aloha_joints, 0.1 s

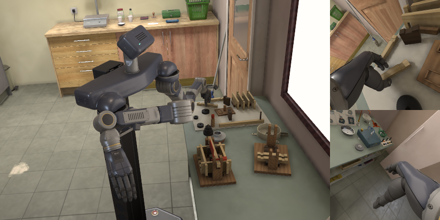R joints -11 106 65 121 -80 -96 -78, 322 -439 1151, 0 0 -100, 85 -53 0, 96, tips 15 -12 123, 21 106 124, 4 106 125, -13 107 122, -28 104 102. L joints 94 44 8 47 -5 -54 0, 8 816 820, 0 0 -100, 18 -98 0, 33, tips 15 -23 124, 24 -71 125, 6 -71 125, -10 -40 66, -21 -39 59. Torso joints 609. Base. Camera 943 -1065 1908, -50 72 -48, 84 54 -7
[1.648, 0.775, 0.140, 0.823, -0.094, -0.942, 0.000, 0.34, 0.015, -0.023, 0.124, 0.024, -0.071, 0.125, 0.006, -0.071, 0.125, -0.010, -0.040, 0.066, -0.021, -0.039, 0.059, -0.193, 1.847, 1.133, 2.111, -1.391, -1.681, -1.363, 1.00, 0.015, -0.012, 0.123, 0.021, 0.106, 0.124, 0.004, 0.106, 0.125, -0.013, 0.107, 0.122, -0.028, 0.104, 0.102, 0.609, 0.000, 0.000, 0.000]

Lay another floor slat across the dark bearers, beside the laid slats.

[1.648, 0.772, 0.141, 0.803, -0.096, -0.919, 0.002, 0.34, 0.015, -0.023, 0.124, 0.024, -0.071, 0.125, 0.006, -0.071, 0.125, -0.010, -0.040, 0.066, -0.021, -0.039, 0.059, -0.193, 1.848, 1.134, 2.111, -1.391, -1.681, -1.363, 1.00, 0.015, -0.012, 0.123, 0.021, 0.106, 0.124, 0.004, 0.106, 0.125, -0.013, 0.107, 0.122, -0.028, 0.104, 0.102, 0.609, 0.000, 0.000, 0.000]
